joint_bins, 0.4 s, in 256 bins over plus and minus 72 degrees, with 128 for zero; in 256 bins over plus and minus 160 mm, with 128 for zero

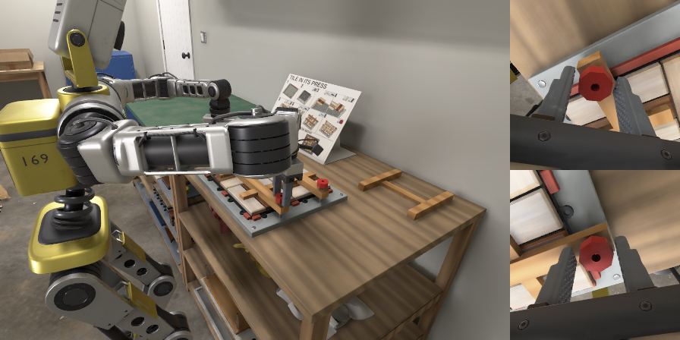R joints 105 44 -110 102 -82 78 -123, 451 -196 935, 0 0 -100, -3 -100 0, 42. L joints 80 43 -78 111 85 -97 123, 410 157 936, 0 0 -100, 83 -55 0, 42. Torso joints 394. Base. Camera 93 -768 1364, 39 80 -46, 90 -43 2

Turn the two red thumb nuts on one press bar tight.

129 128 127 128 129 128 125 50 129 128 127 128 128 129 131 50 127 128 128 128
